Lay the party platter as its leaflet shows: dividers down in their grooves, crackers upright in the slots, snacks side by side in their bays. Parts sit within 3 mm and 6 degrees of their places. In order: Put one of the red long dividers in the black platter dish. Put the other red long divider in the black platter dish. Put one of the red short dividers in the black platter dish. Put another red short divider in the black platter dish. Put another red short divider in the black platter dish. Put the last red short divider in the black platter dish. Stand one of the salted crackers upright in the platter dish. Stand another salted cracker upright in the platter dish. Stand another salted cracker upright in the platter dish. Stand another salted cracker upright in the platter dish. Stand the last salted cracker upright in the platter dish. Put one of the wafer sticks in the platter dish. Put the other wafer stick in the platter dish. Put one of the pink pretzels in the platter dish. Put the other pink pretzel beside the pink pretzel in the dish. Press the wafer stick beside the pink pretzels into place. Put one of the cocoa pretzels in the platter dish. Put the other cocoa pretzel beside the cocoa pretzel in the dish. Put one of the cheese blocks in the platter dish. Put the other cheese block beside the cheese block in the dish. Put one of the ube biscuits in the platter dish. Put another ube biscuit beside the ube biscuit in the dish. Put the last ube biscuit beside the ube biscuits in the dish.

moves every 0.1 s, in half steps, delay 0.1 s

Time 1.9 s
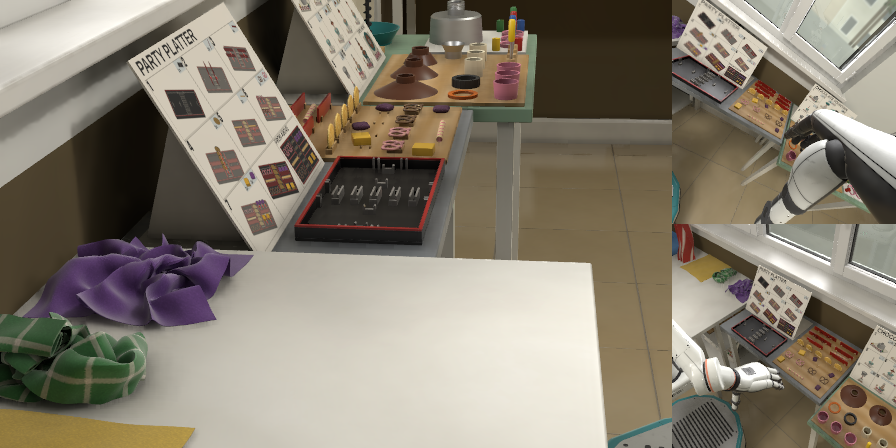C521 R622557707500600499404500528136t521485675i530648677m506649678r482650673l460647646e644456607

hold
Ri499500500m500498500
Ri497500500m500473498r500485502l500497502
Ri494500500m501437479r501441491l502469509
Ri493500499m502422446r502416458l509424494
Rm503443439r503428424l511413455
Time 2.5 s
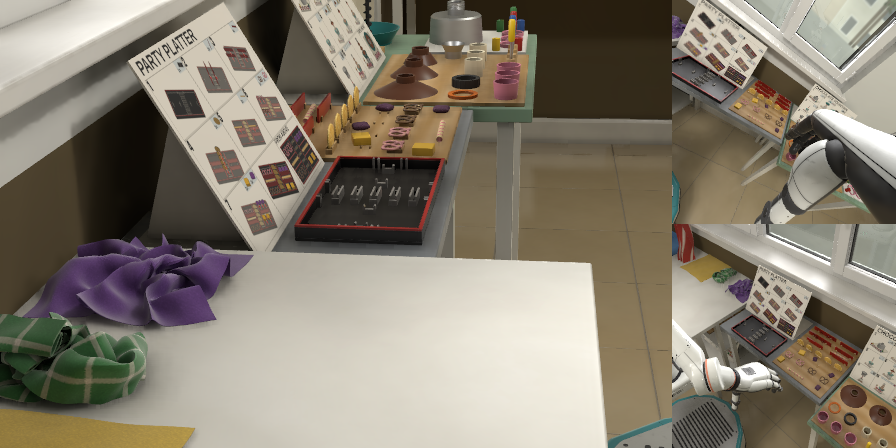C521 R622557706500600499404500528119t521485675i525648677m506602667r483609671l461628653e644456607

R498498499m502476456r501466433l506444432
Rr501494464l502483451
Rm500498491l501501480
R501500498i499501500m500500493r501501497l501501494
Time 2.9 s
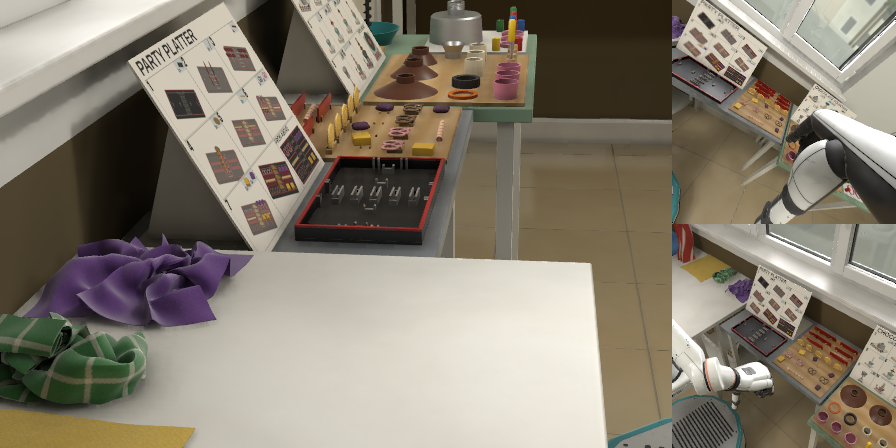C521 R622557707500600499404500528097t521484675i522643678m509562612r485557596l469554591e644456607

R504500498t500506501i499496500l501501495
R509500497t500511501i500490500l500501496
Rt500513501i500488500
R504498498t500513500i500489500
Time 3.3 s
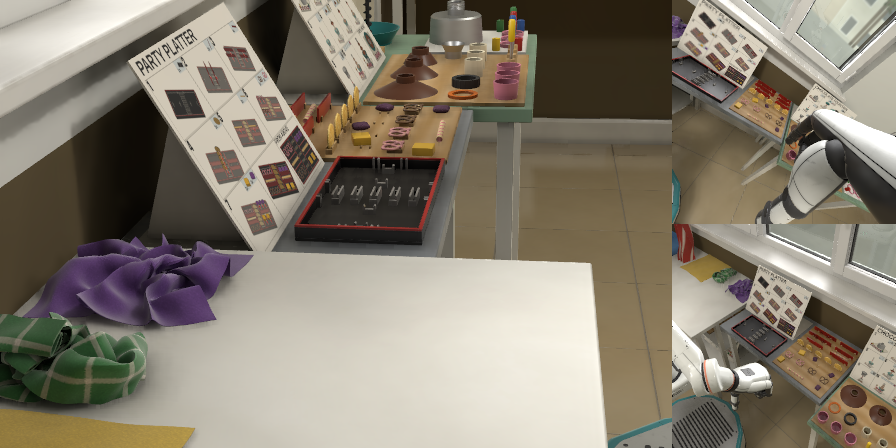C521 R623557706500600499404500528085t522493676i521635678m509562606r486557594l470555585e644456607

Rt500513500i500488500
Rt500513500i500488500
R498500499t500513500i500489500
Rt500512500i500488500
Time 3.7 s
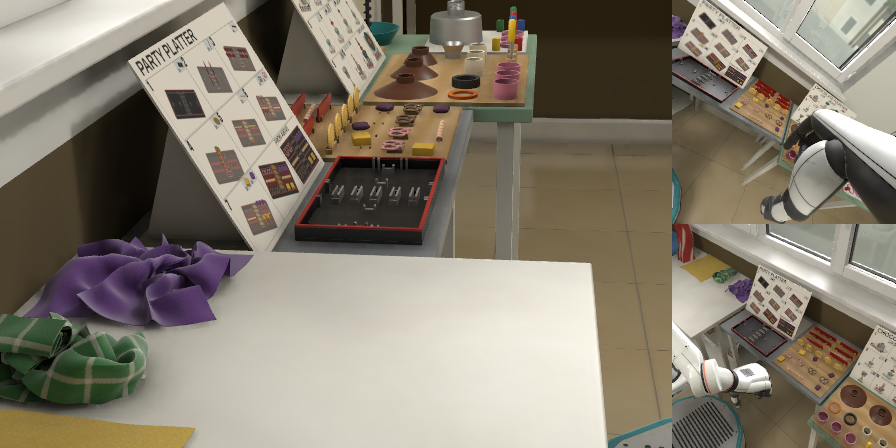C521 R623557706500600499404500528061t522509677i521620678m509562606r486557594l469555585e644456607

Rt500511500i500488500
Rt500510500i500488500
Rt500510500i500488500
Rt500509500i500488500
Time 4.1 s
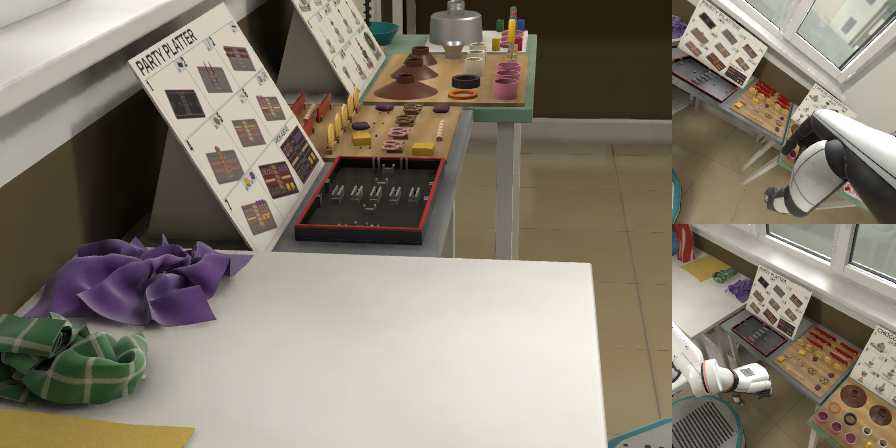C521 R623557706500600499404500528040t522522677i522606678m509562605r486557594l469555585e644456607

Rt500510500i500487500
Rt500510500i500487500
Rt500510500i500489500
Rt500511500
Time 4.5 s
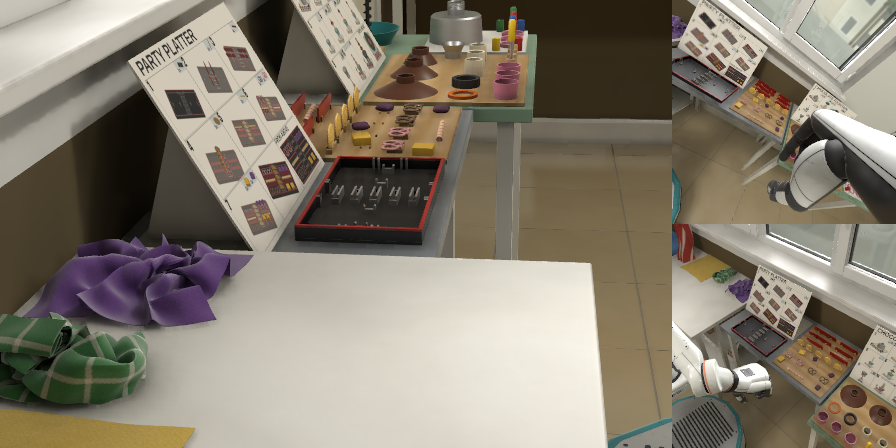C521 R623557706500600499404500528021t522534677i522591679m509562605r486557594l469555585e644456607

Rt500511500
Rt500502499i501495498 B504493500
Rt501511496i503485495m500500497r500500497l501501497 B512480500
Rt500503500i500501500m500500501r500499500l501500500 B520467500
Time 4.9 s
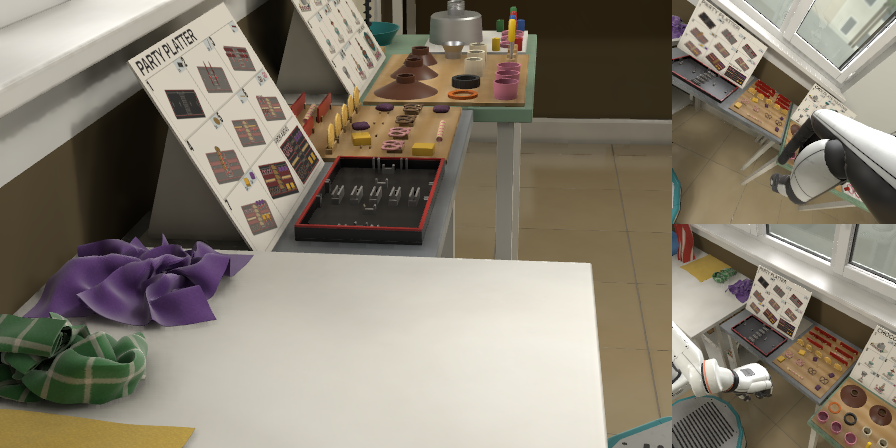C521 R623557708500600500404500528007t522544676i523583677m509562605r486557593l469555585e644456608

R497502505t500507499i500497499m500500499r500500499l501500499 B525459500
R496502502t501514496i501489496m500500497r500500498l500500498 B526456500
Rt502525491i504476490r500500496l501500496 B523461500
Rt499495501i499507502m500500502r500500502l500500501 B517471500
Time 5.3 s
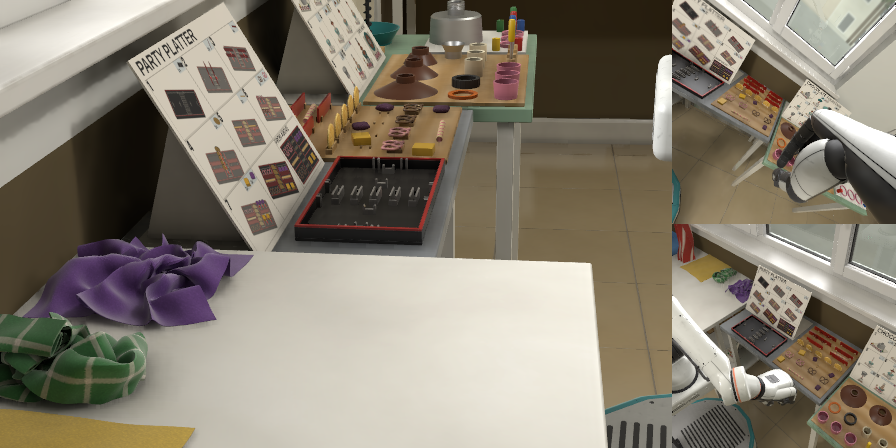C521 R617557728500600499404500528000t523556673i524573674m509562602r486557591l470556582e639456626

Rt499491503i498513504m500500503r500500503 B508485500
Rm500500503r500500503
Rt500495502m500500501r500500501l500500501
Rr500500501
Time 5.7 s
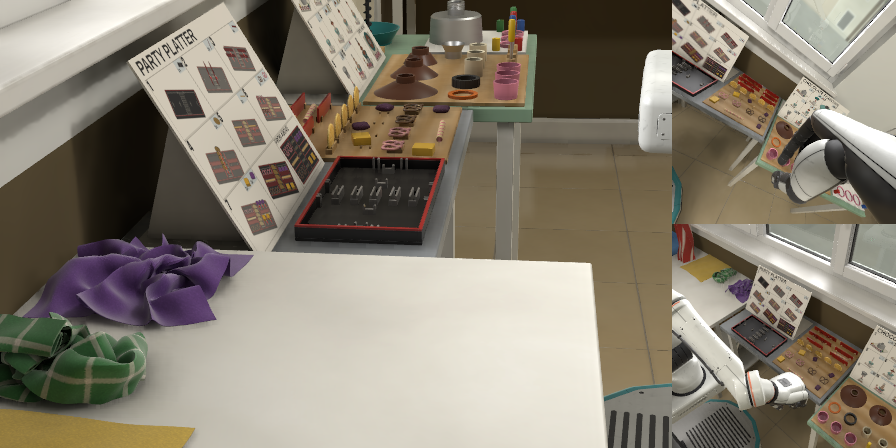C521 R616557734500600499404500528004t521548676i523584678m509562605r486557593l470555584e637456635

hold
hold
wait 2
R498502499
R498512499e500512500
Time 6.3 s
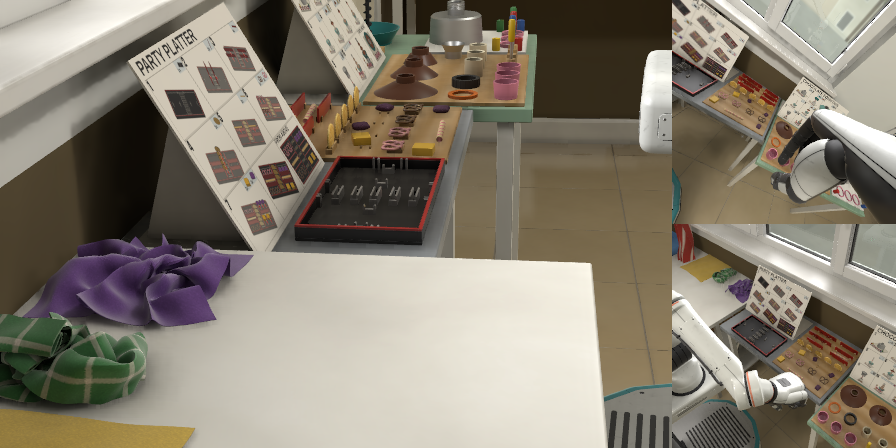C521 R616557734500600499404500528005t522547676i522585678m509562606r486557594l469555584e637456635

R499524497e500526500
R501532498e501536498
R500540500e500540500
R498550499e501542503
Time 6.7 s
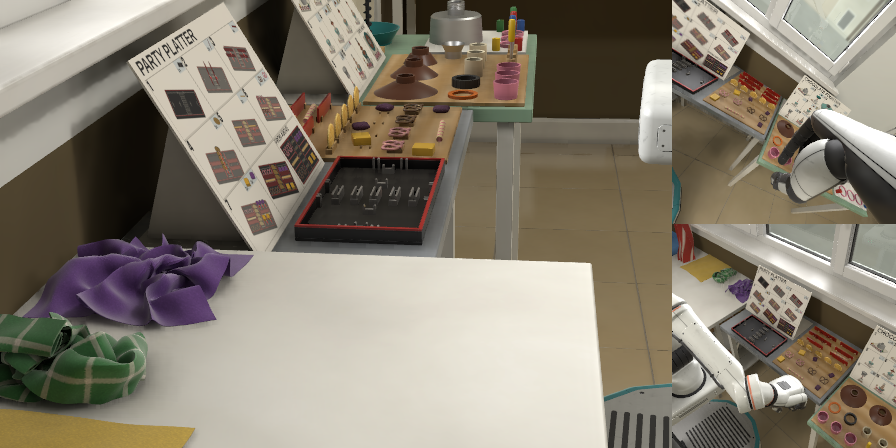C521 R616562734500600499404500528005t522547676i522585678m509562606r486557594l469555584e637461635

R499548497e501542503
R501544498e500542500
R501542498e500542500
R498540499e500540500
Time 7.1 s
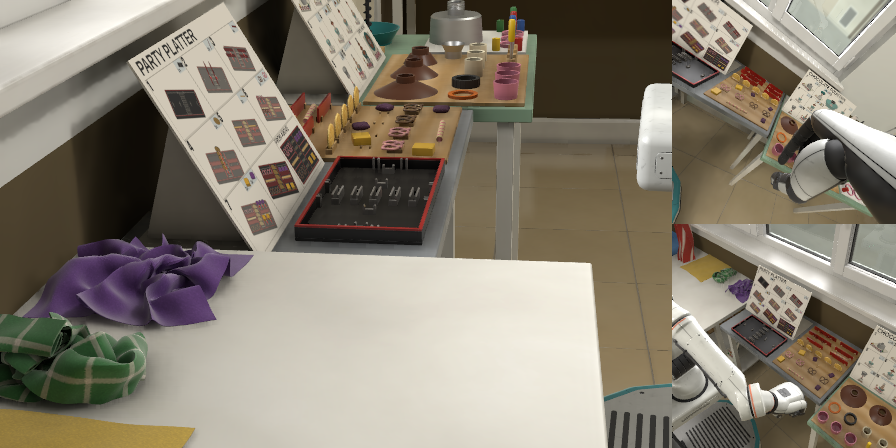C521 R616573734500600499404500528005t522547676i522585678m509562606r486557594l469555584e637470636

R498538499e500540500
R498538499e500540500
R499538497e500540500
R501540498e500540500
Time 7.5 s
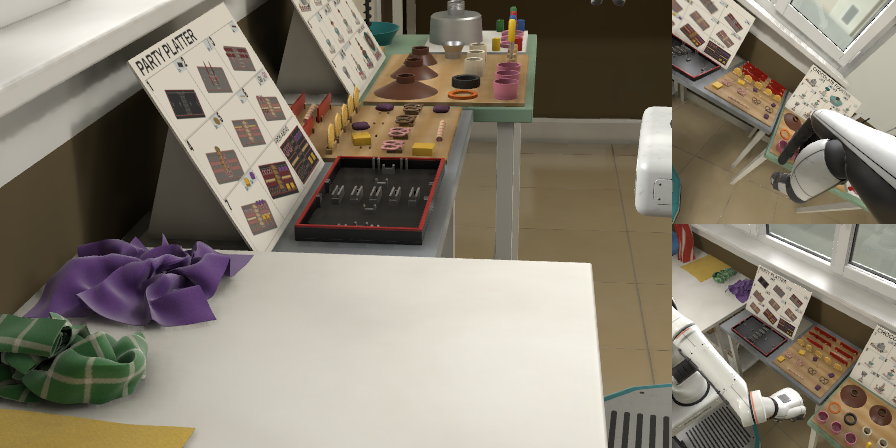C521 R616582734500600499404500528005t522547676i522585678m509562606r486557594l469555584e637479636

R500538500e500540500
R498538499e500540500
R498538499e500540500
R501538498e500540500
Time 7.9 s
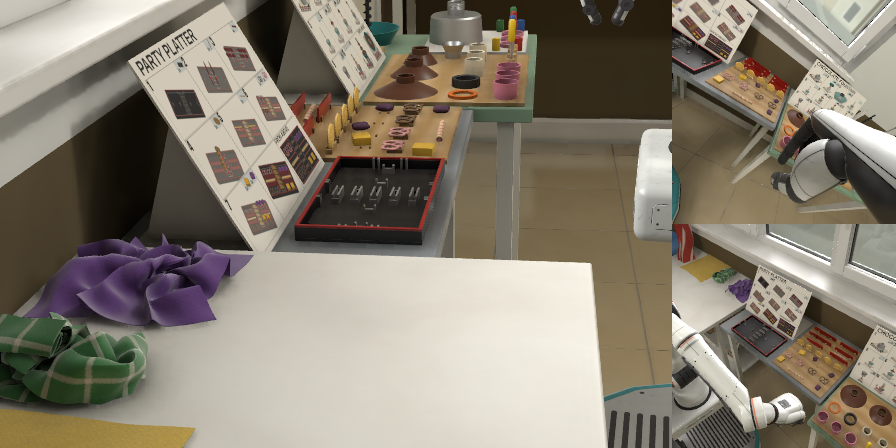C521 R616590734500600499404500528005t522547676i522585678m509562606r486557594l469555584e637487636

R501538498e500540500
R498536499e500540500
R498540499e500540500
R498538499e500540500
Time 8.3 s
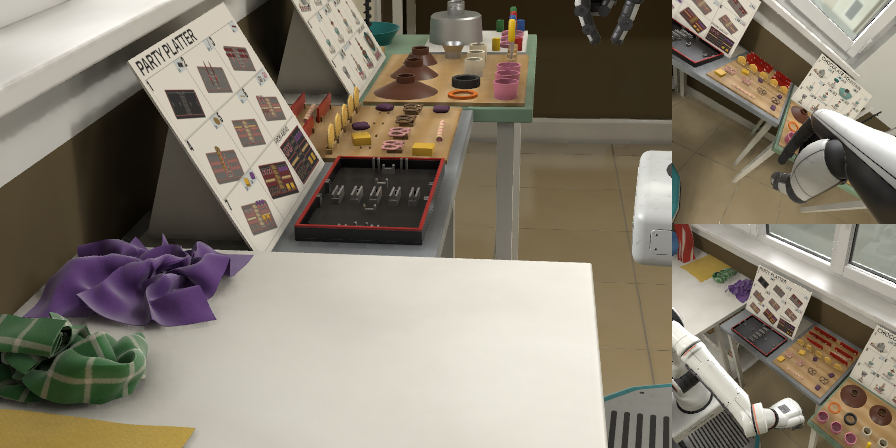C521 R616599734500600499404500528005t522547676i522585678m509562606r486557594l469555584e637496636

R501532498e499540497
R501524498e499538494
R498514499e499524497
R498504499
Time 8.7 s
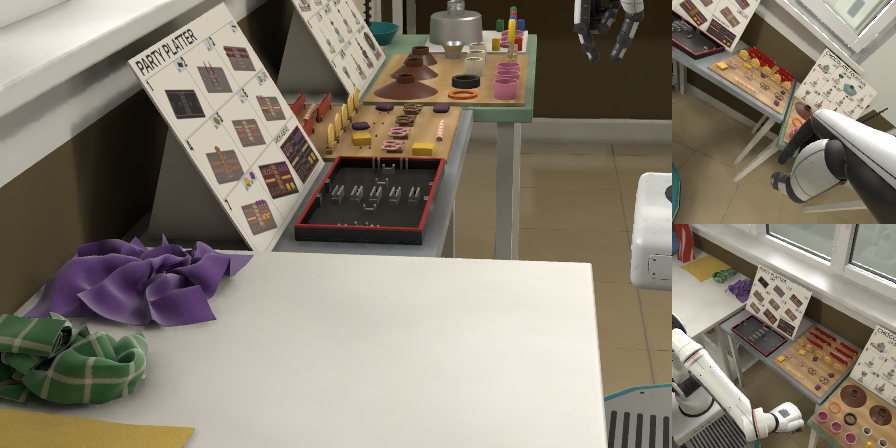C521 R616607734500600499404500528005t522547676i522585678m509562606r486557594l469555584e637505635

hold
hold
hold
R469494492
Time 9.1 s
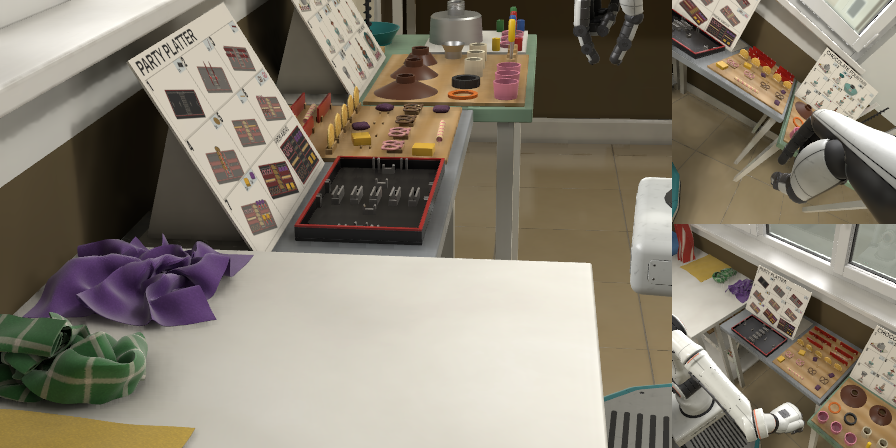C521 R616607734500600499404500528005t522547676i522585678m509562606r486557594l469555584e637506635

R436488485500498500500
R413492480
R403500478
R396504476502498501500
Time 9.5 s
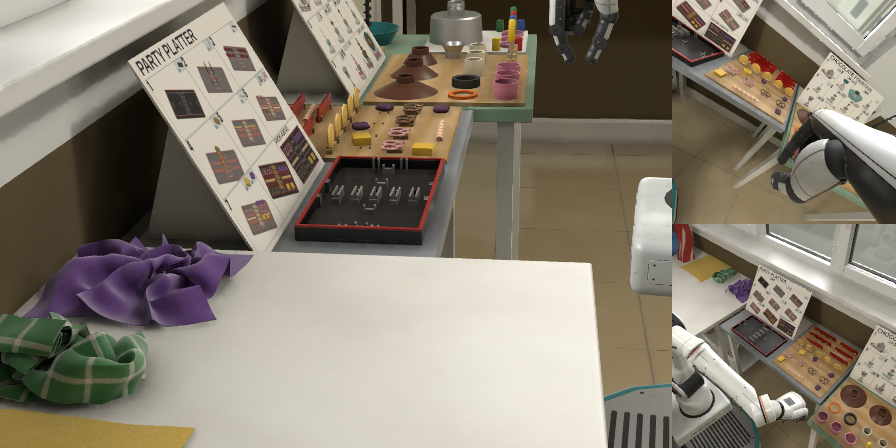C521 R602606731501600499404501527005t522547676i522585678m509562606r486557594l469555584e635505632

R398504477
R396504476501498503500
R396504476
R396504476502498504500
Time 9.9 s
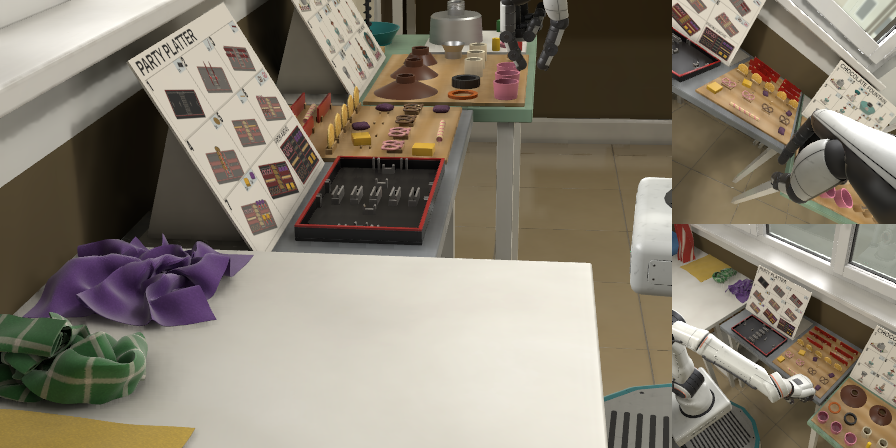C521 R579607727501600498403502525005t522547676i522585678m509562606r486557594l469555584e633505630

R396504476
R395504478502498504500
R398504477
R398504477501498503500
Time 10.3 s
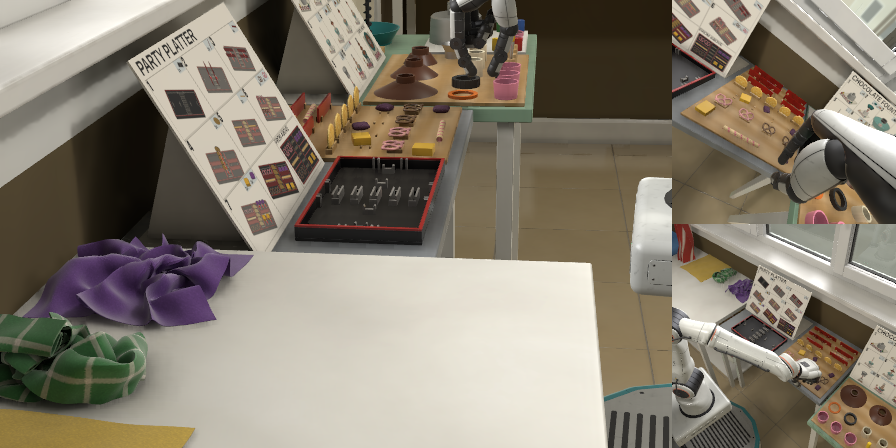C521 R557608722501600499403502524005t522547676i522585678m509562606r486557594l469555584e630505632

R396502476
R396504476502498504500
R396504476502496504500
R398504477
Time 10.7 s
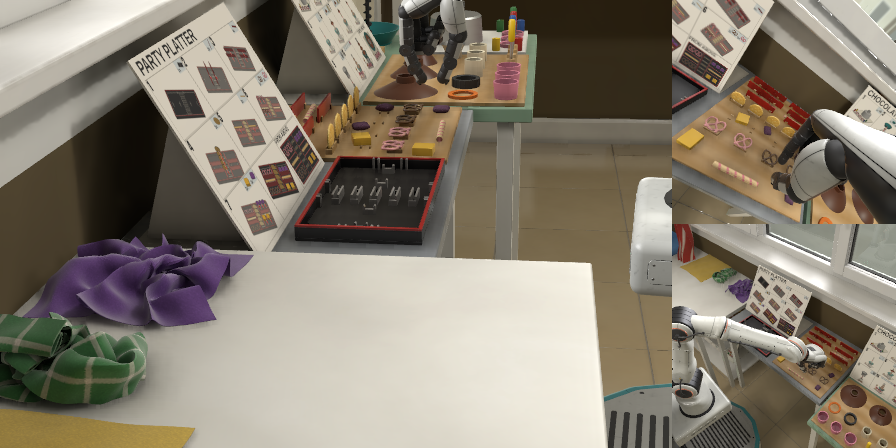C521 R534609717502600499403502522005t522547676i522585678m509562606r486557594l469555584e624507637

R395504478
R395502478501498506500
R398502477
R398504477
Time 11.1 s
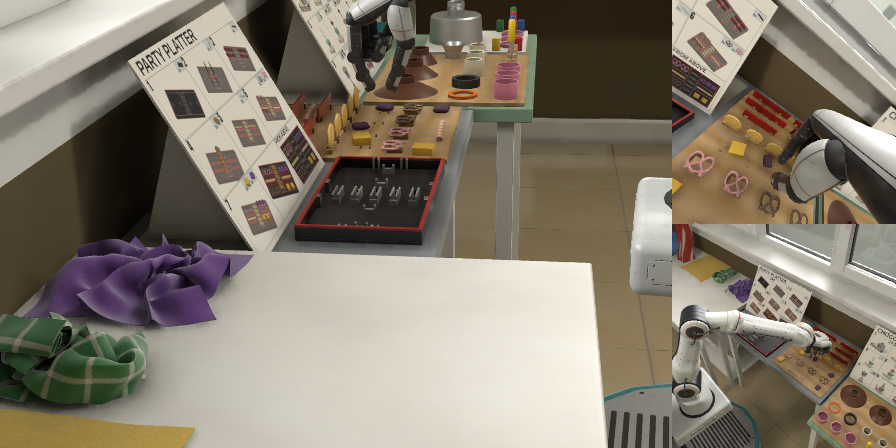C521 R512611713502600499402502521005t522547676i522585678m509562606r486557594l469555584e614510642

R396504476501498503500
R398504477
R398504477502498504500
R404504479502498504500
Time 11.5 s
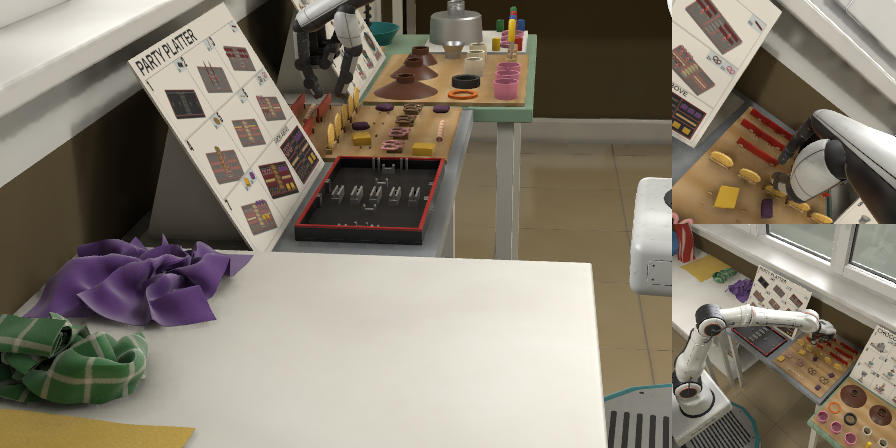C521 R489612708502600499402502520005t522547676i522585678m509562606r486557594l469555584e602515647

R409504479
R427506484500498504500
R447508487
R473504494
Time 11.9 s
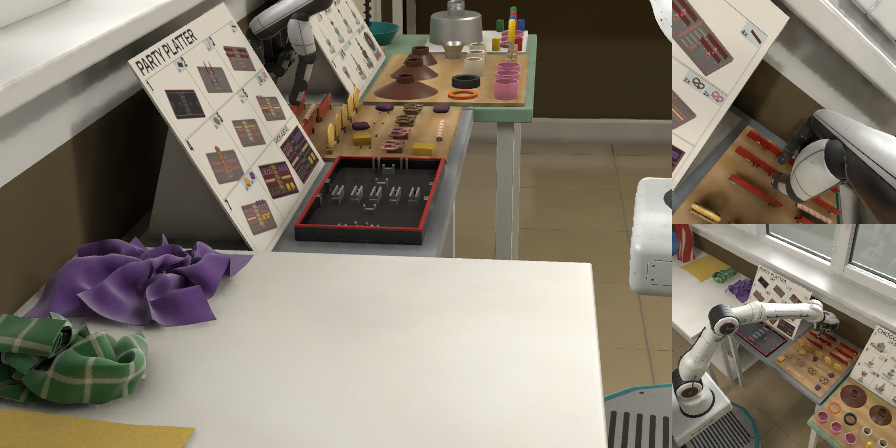C521 R471614704502600499402502518005t522547676i522585678m509562606r486557594l469555584e590523650

hold
hold
hold
hold
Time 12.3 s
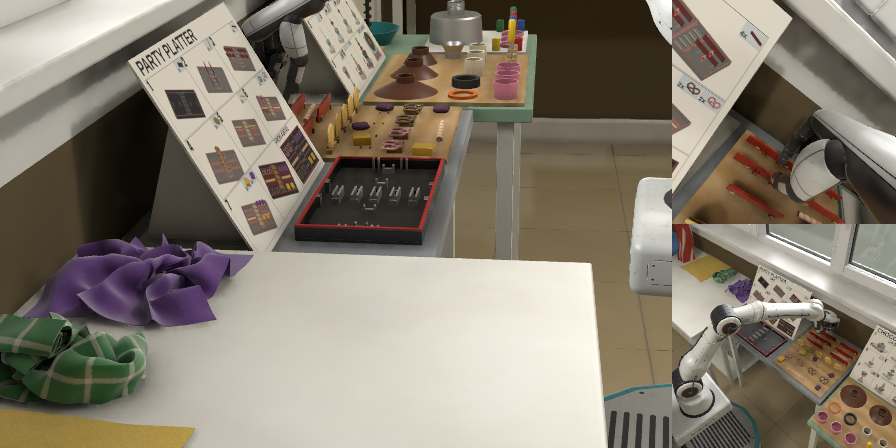C521 R469614703500600499402501518005t522547676i522585678m509562606r486557594l469555584e588524650

hold
hold
hold
R504496500
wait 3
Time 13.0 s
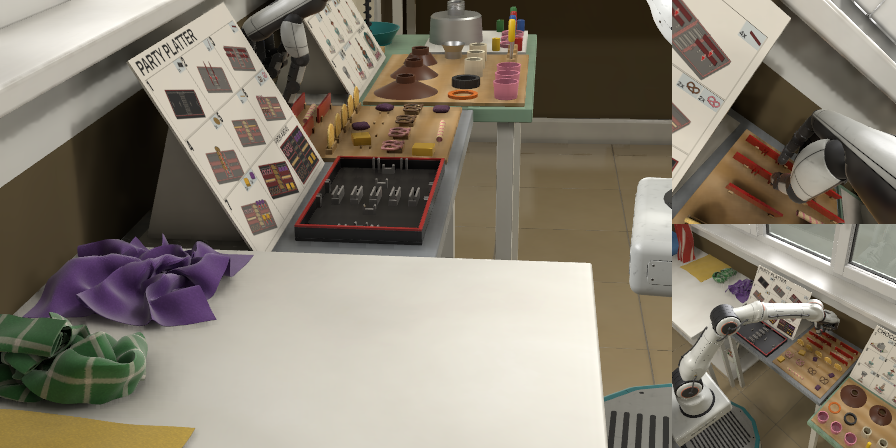C521 R469614704500600500402500518005t522547676i522585678m509562606r486557594l469555584e588524650

R502514497
R502532494501498498500
R501538491
R502534494
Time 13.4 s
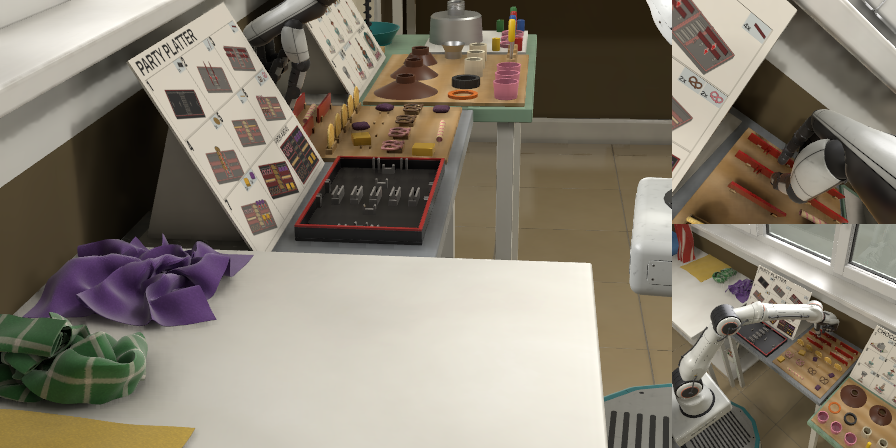C521 R469617703501600500402501517005t522547676i522585678m509562606r486557594l469555584e587525650

R502526497
R503520499
hold
R502500501
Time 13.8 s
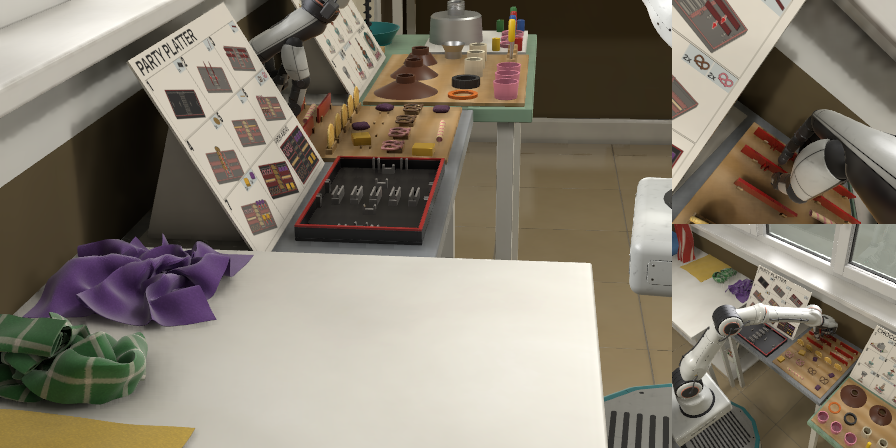C521 R469624702501600500401501517005t522547676i522585678m509562606r486557594l469555584e586526651

hold
hold
Rt500503500i500498500
R501498498t500505500i500496500
hold
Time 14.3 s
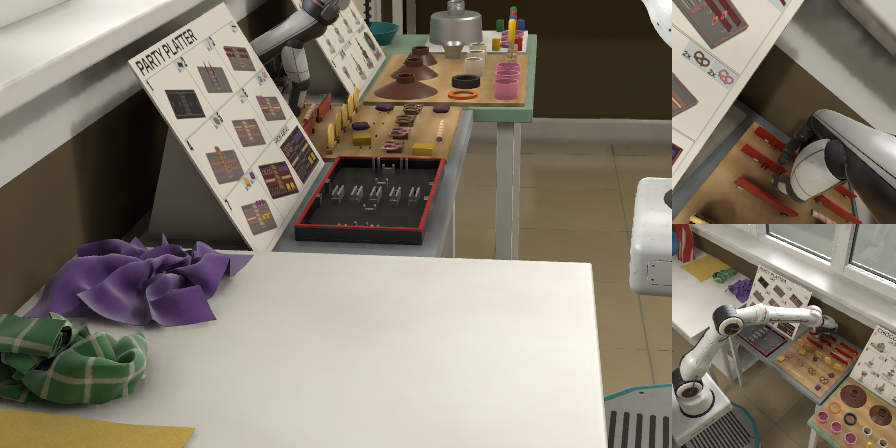C521 R469624702501600500401501517004t522548677i522584678m509562606r486557594l469555584e586526651

Rt499504500i500496500
Rt499504500i500496500
Rt500504500i501496500
Rt500504500i500496500
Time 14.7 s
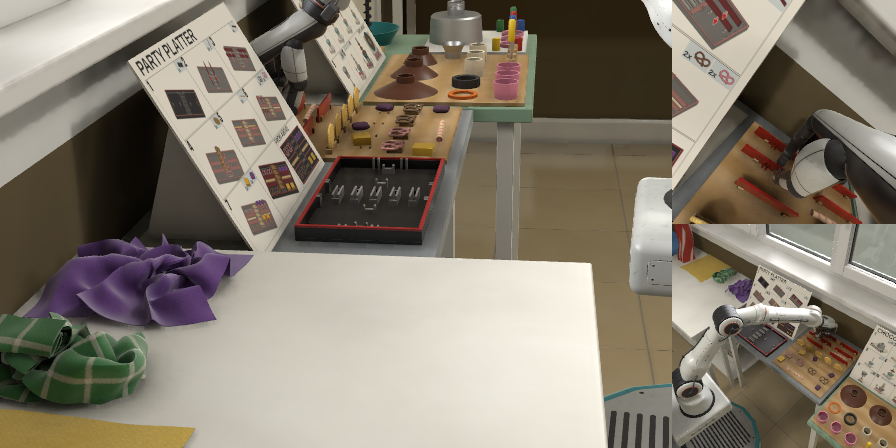C521 R469624702501600500401501517000t521554677i523579678m509562606r486557594l469555584e586526651

Rt500504500i500495500
Rt500503499i500497499m500500499
Rt501507497i501493497m500500496r500501497l501501497
Rt501512495i502489495m500499495r500500496l501501496
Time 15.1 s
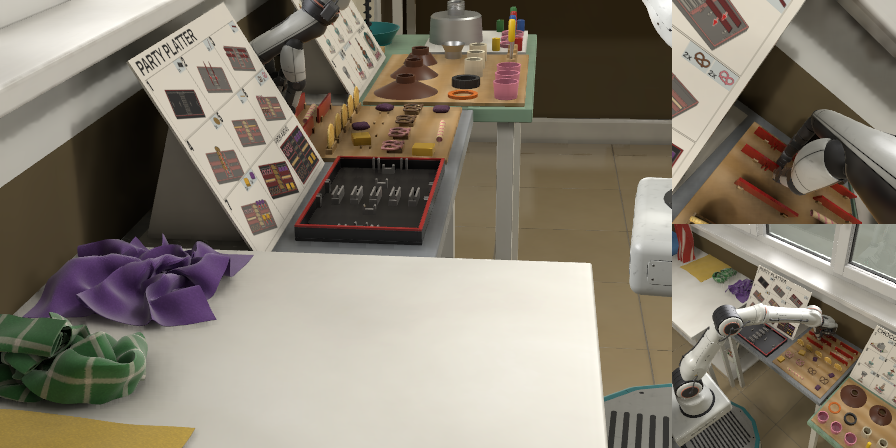C521 R469624702501600500401501517000t521555677i523577679m509562605r486557594l469555584e586526651

Rm500500495r500500496
R503492499i502489496m500500495r500500496l501501496
R506466499500498500500t501511497m500500496r500500496
R513438494500494500500m500500496r500501496l501501497
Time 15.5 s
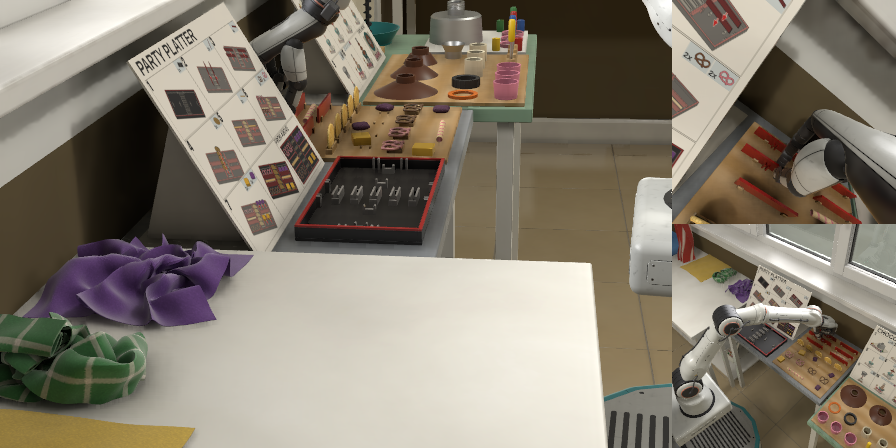C521 R470623702501600500401501517000t521556676i523577678m509562598r486557588l470557579e586526651

R534424484500484500500m500500496r500501496l500501497
R555430474499474502500
R568454468499468502500m500500496r499501496l500501497
R576480463497464501500m500500496r499501496l500501497
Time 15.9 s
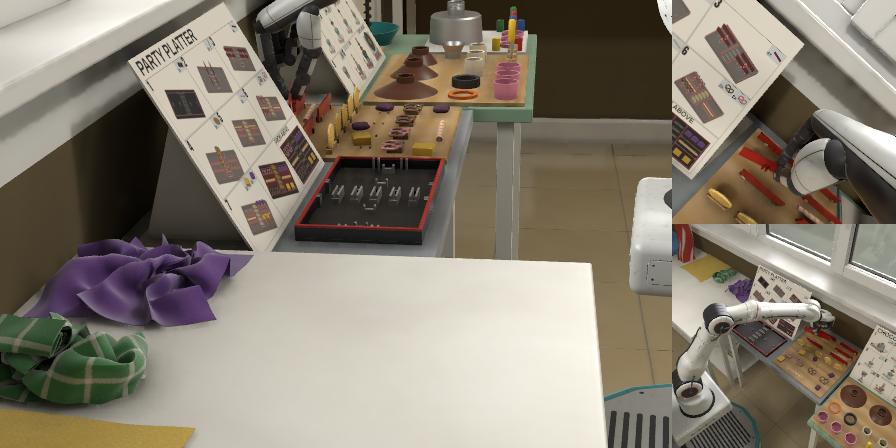C521 R478608698499600501400499503000t521557676i523577678m509562594r486558584l470558576e594520648

R574498459496462500500
R567500455496460500500m500501497r500502498l500501498
R562500452496460500500
R555500448497462498500
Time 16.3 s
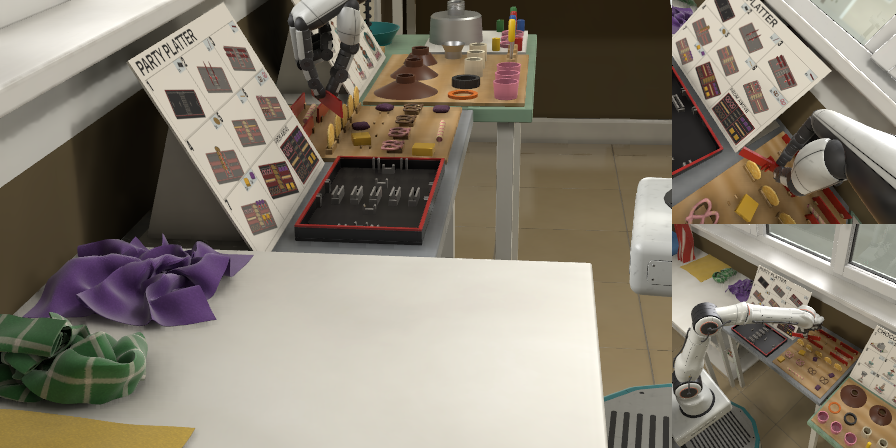C521 R493607689497600500403497474000t521557676i523577678m509563590r486560580l469560573e603514644

R551500443495462497500
R545500438494460498500
R539502435496460500500
R533502431497460498500
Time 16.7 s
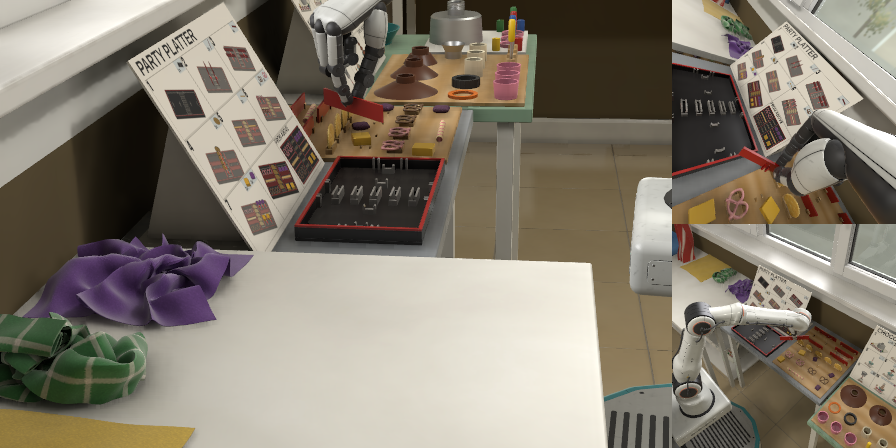C521 R503607676497600498415496448000t521557676i523577678m509563589r486560580l469560572e608511641

R526500426497462498500
R521500423496462500500
R516500420496460500500
R512500415496460500500
